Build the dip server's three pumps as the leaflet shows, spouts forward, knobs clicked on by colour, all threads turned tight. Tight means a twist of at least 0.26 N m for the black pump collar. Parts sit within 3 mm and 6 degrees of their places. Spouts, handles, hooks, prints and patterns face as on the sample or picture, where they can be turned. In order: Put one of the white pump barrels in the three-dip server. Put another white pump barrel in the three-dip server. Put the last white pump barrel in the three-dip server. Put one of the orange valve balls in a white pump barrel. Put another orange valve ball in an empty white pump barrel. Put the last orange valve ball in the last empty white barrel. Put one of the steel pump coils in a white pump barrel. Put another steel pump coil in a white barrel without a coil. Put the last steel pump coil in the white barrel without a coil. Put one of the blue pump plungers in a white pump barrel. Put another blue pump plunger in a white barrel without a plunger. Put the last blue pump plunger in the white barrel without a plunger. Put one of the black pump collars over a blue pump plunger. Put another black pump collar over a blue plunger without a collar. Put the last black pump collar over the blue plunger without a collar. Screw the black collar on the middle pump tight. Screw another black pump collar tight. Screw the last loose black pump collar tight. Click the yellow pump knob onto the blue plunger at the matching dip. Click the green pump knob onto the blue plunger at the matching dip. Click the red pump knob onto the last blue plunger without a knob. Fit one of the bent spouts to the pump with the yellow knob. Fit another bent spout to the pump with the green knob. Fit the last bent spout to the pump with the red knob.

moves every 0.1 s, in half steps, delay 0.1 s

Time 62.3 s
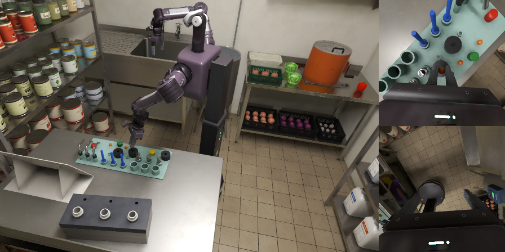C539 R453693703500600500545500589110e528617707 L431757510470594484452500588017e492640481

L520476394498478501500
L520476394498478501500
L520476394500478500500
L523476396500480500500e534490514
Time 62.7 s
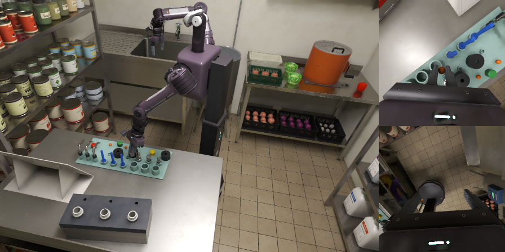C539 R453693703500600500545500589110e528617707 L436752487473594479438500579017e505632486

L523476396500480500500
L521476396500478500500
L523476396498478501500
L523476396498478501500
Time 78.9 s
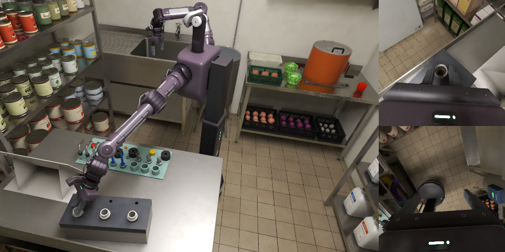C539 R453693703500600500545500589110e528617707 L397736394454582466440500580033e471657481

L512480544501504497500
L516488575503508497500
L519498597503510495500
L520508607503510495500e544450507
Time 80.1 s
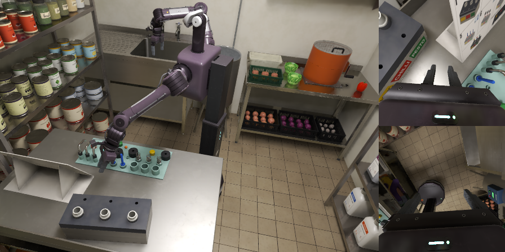C539 R453693703500600500545500589110e528617707 L406740454458588479458502591030e495634484

L521514609504510494500
L521514609504510492500
L522514611502512493500
L522514611503512495500
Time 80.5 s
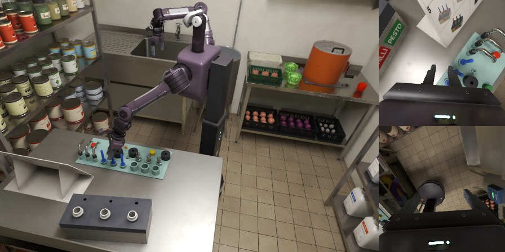C539 R453693703500600500545500589110e528617707 L410743479460590484465502594030e496632485

L521514609504510494500
L521516609504510494500
L521522609503512495500
L520528605503512495500
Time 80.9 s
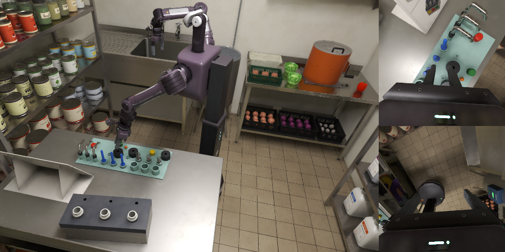C539 R453693703500600500545500589110e528617707 L414747503463592489473501596030e493634484

L519542597503510495500
L518556587503508495500
L514564563503506497500
L509564535501504497500
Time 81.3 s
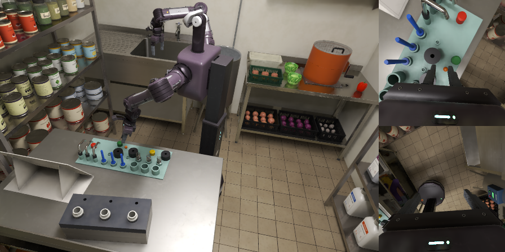C539 R453693703500600500545500589110e528617707 L417757524466594493480500598030e479642482

L505548515
L504528505
L503512501
hold
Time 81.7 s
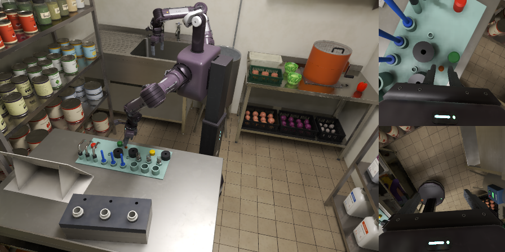C539 R453693703500600500545500589110e528617707 L418767527467594494481500598030e471650482

hold
hold
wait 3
L502500499
hold
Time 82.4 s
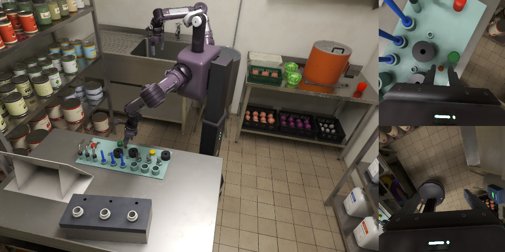C539 R453693703500600500545500589110e528617707 L418767527466594494482500598030e470650482

hold
L502498499
hold
L502500499
L504508499
L504518499500502500500
L502524499
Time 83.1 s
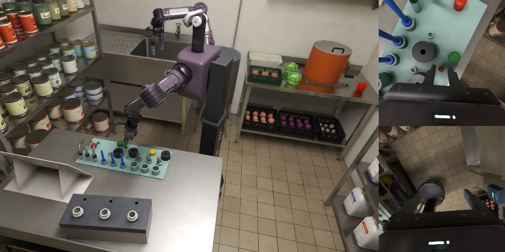C539 R453693703500600500545500589110e528617707 L418768526467594494481500598030e470650482

L503526501
L503522501
L503516501
hold
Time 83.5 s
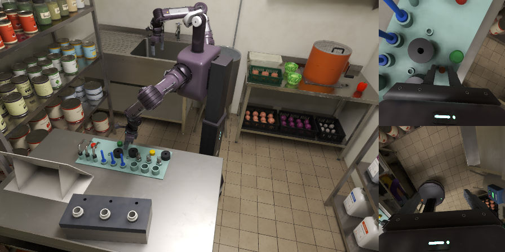C539 R453693703500600500545500589110e528617707 L418774526467594494482500598030e467653483

hold
L502498499500500500484
hold
L503498501
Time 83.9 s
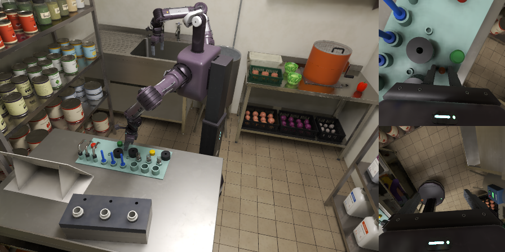C539 R453693703500600500545500589110e528617707 L418775526467594494482500598030e467654483

hold
hold
hold
L502498499500500500495
hold
hold
L503498501
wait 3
L503490501
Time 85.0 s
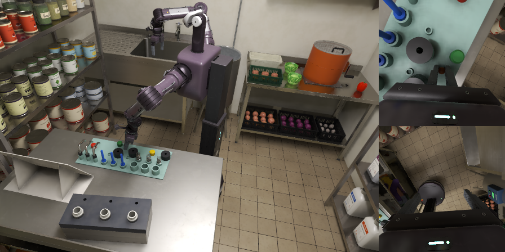C539 R453693703500600500545500589110e528617707 L418775526467594494482500598017e467654483

L502478499
L502462499
L504450501
L504448501
